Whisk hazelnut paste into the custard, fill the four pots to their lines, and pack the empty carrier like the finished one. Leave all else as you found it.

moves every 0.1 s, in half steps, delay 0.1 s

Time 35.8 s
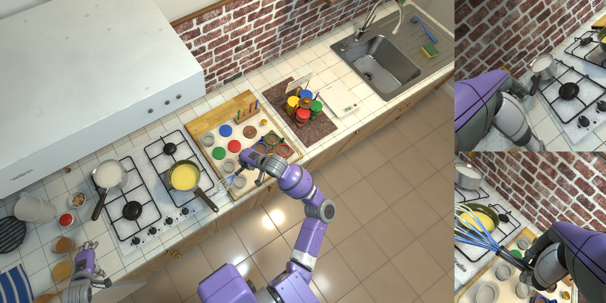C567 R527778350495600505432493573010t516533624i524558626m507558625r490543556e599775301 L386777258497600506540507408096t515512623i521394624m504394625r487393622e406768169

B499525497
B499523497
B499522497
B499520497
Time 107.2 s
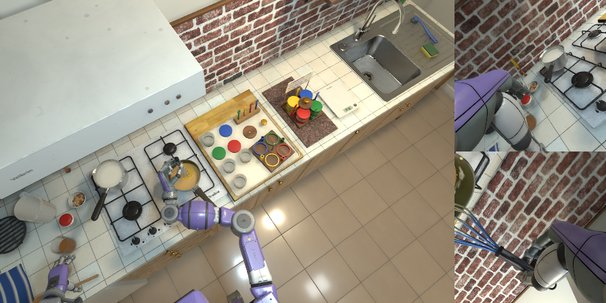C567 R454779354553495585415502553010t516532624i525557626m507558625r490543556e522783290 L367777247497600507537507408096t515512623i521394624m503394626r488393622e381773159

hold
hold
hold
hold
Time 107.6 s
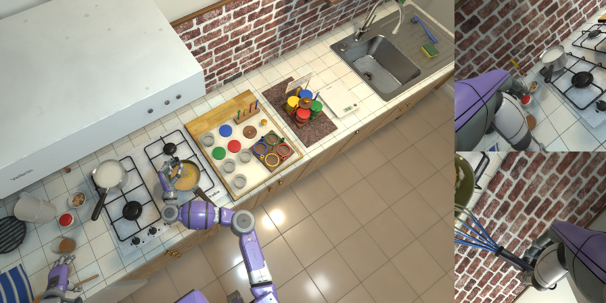C567 R454779354553495585415502553010t516532624i525557626m507558625r490543556e522783290 L367777247497600507537507408096t515512623i521394624m503394626r488393622e381773159

hold
hold
hold
hold
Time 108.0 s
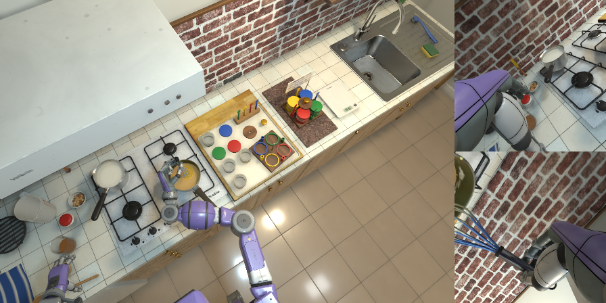C567 R454779354553495585415502553010t516532624i525557626m507558625r490543556e522783290 L367777247497600507537507408096t515512623i521394624m503394626r488393622e381773159

hold
hold
hold
hold
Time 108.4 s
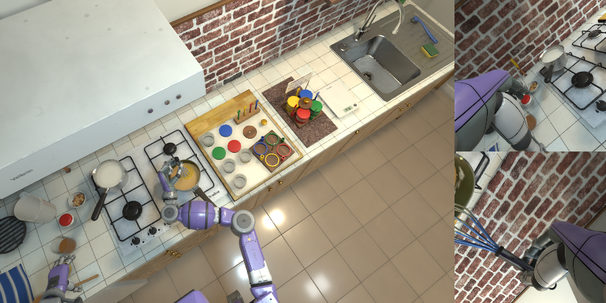C567 R454779354553495585415502553010t516532624i525557626m507558625r490543556e522783290 L367777246497600507537507408096t515512623i521394624m503394626r488393622e381773159

hold
hold
hold
hold
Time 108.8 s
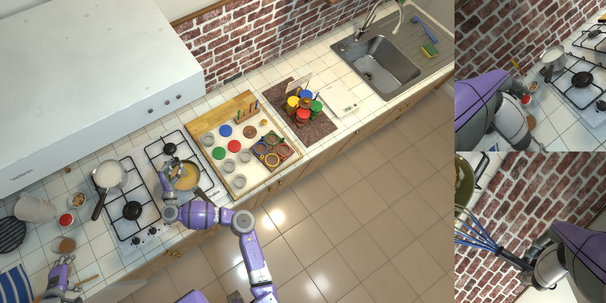C567 R454779354553495585415502553010t516532624i525557626m507558625r490543556e522783290 L367777247497600507537507408096t515512623i521394624m503394626r488393622e381773159

hold
hold
hold
hold
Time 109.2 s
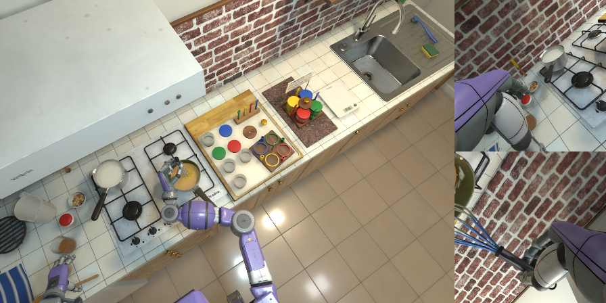C567 R454779354553495585415502553010t516532624i525557626m507558625r490543556e522783290 L367777247497600507537507408096t515512623i521394624m503394626r488393622e381773159

hold
hold
hold
hold
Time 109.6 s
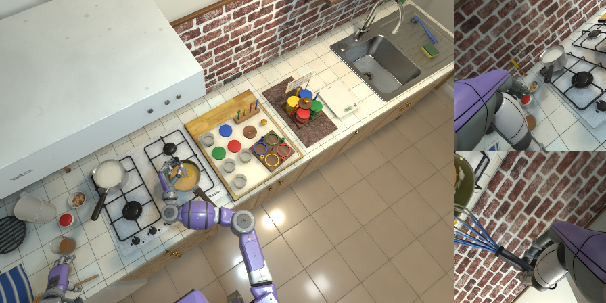C567 R454779354553495585415502553010t516532624i525557626m507558625r490543556e522783290 L367777246497600507537507408096t515512623i521394624m503394626r488393622e381773159

hold
R500474500
R503450500499500501500
R515446493490502510500
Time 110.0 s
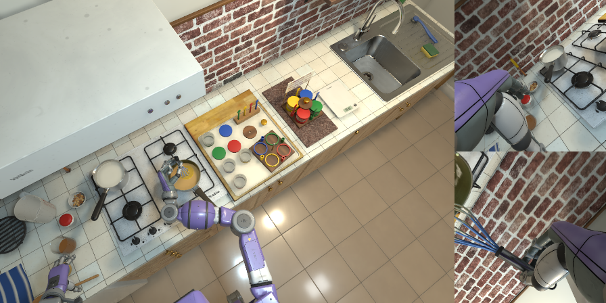C567 R454776354553495585415502553010t516532624i525557626m507558625r490543556e522782290 L367778247497600507537507408096t515512623i521394624m503394626r488393622e381773159

R530462487480502517500
R539482485475504523500
R545494485472504526500e535488507
R544502484472504526500
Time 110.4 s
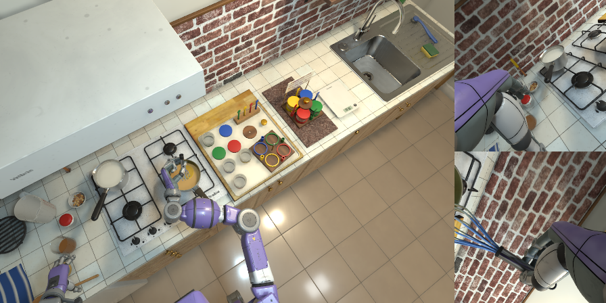C567 R460770352554514583416498555010t516532624i525557626m507558625r490543556e525779291 L367777246497600507537507408096t515512623i521394624m503394626r488393622e381773159

R545500482471506527500
R546504484469506526500
R545500485472504526500
R545502485471504527500
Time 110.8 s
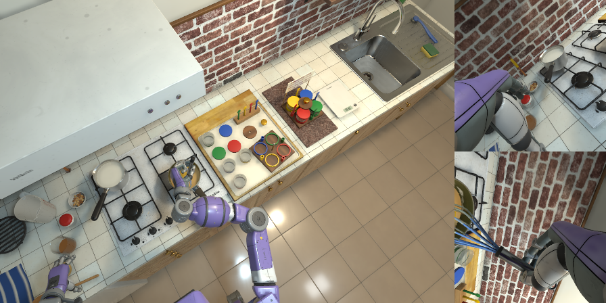C567 R470771348551541575419495558010t516532624i525557626m507558625r490543556e533778292 L367777246497600507537507408096t515512623i521394624m503394626r488393622e381773159

R545502485471506527500
R546502487472506526500
R548502485472504526500
R548504485471504524500
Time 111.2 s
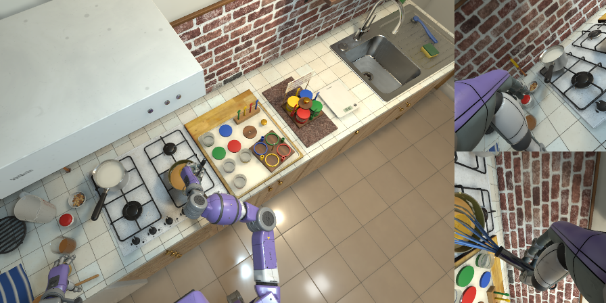C567 R479773344543565563422491562010t516532624i525557626m507558625r490543556e540779292 L367777246497600507537507408096t515512623i521394624m503394626r488393622e381773159

R546504487469506526500
R545502485471506527500
R546504487471504527500
R548504488472504526500e545506494
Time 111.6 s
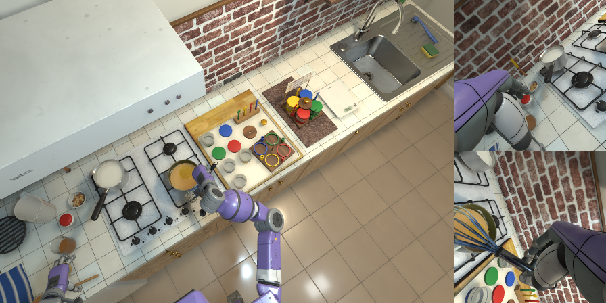C567 R489774340530584546426490567010t516532624i525557626m507558625r490543556e548781292 L367778247497600507537507408096t515512623i521394624m503394626r488393622e381773159

R548506488471504524500
R548504485472504526500
R549506487471506527500
R548506488469506526500
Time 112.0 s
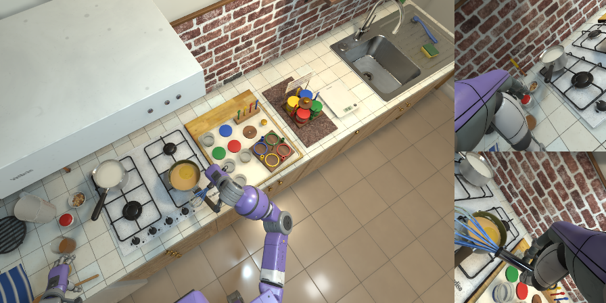C567 R498776337513596526430490570010t516532624i525557626m507558625r490543556e558783290 L367777246497600507537507408096t515512623i521394624m503394626r488393622e381773159

R545506488471504524500
R538504490478502520500
R528502491485502516500
R515502496489502509500
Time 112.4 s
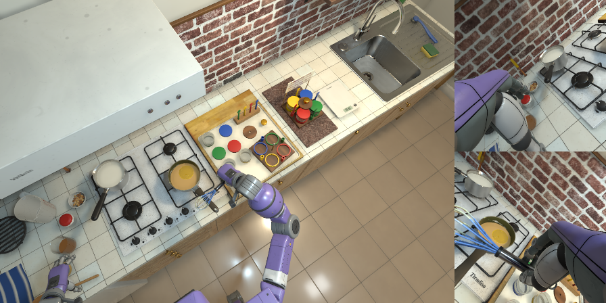C567 R506777334498600508433492574010t516532624i525557626m507558625r490543556e566786288 L367777247497600507537507408096t515512623i521394624m503394626r488393622e381773159

hold
hold
hold
hold
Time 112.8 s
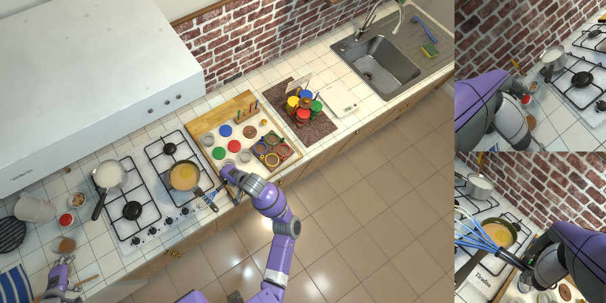C567 R507777333495600505434493575010t516532624i525557626m507558625r490543556e567787287 L367777247497600507537507408096t515512623i521394624m503394626r488393622e381773159

hold
B500498500
B500497500
B500495501
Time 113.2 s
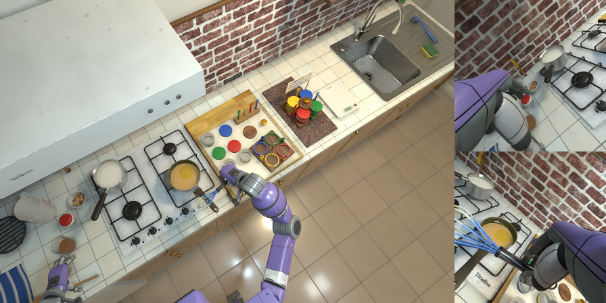C567 R507777333496600505434493575010t516532624i525557626m507558625r490543556e567787287 L367778247497600507537507408096t515512623i521394624m503394626r488393622e381773159

B500494501
B500492501
B501491501
B501490502
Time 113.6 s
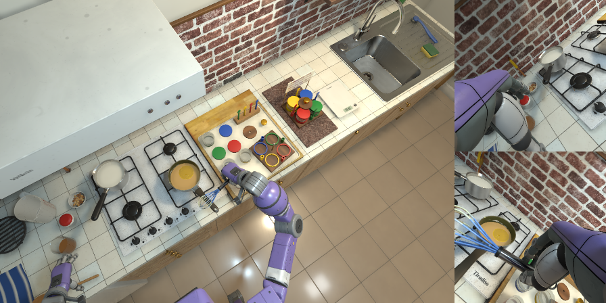C567 R509777335496600505433493574010t516532624i525557626m507558625r490543556e569787289 L369777248497600507538507408096t515512623i521394624m503394626r488393622e383773160

B501489502
B500487502
B500485502
B501484502
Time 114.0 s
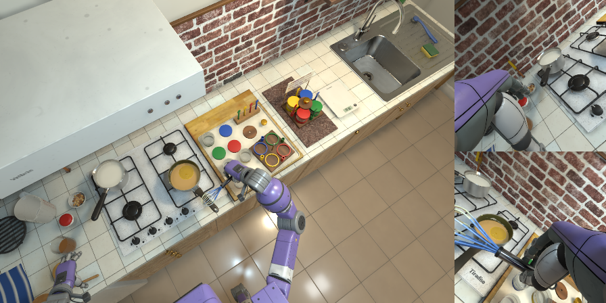C567 R513777338496600505433493574010t516532624i525557626m507558625r490543556e572787292 L373778250497600507538507408096t515512623i521394624m503394626r488393622e387773162

B501483502
B501482503
B501480503
B501479503
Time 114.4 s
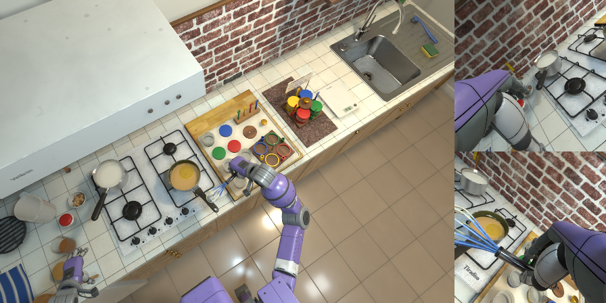C567 R517777342495600505432493573010t516532624i525557626m507558625r490543556e578787296 L378778253497600507539507408096t515512623i521394624m503394626r488393622e393773165

B501478503
B501477504
B501475504
B501474504
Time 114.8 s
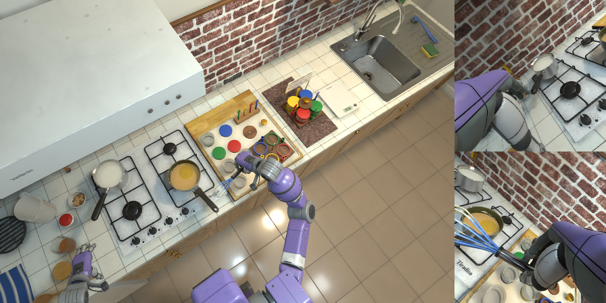C567 R524777347495600505432493573010t516532624i525557626m507558625r490543556e584787302 L385778257497600507540507409096t515512623i521394624m503394626r488393622e400773169

B501473503
B501472504
B501470504
B501469505
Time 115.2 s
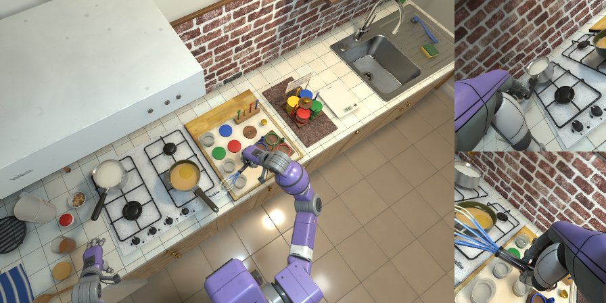C567 R531777354495600505431493572010t516532624i525557626m507558625r490543556e592787309 L394778262497600507541507409096t515512623i521394624m503394626r488393622e410773174

B502469505
B502468505
B502467504
B501466504
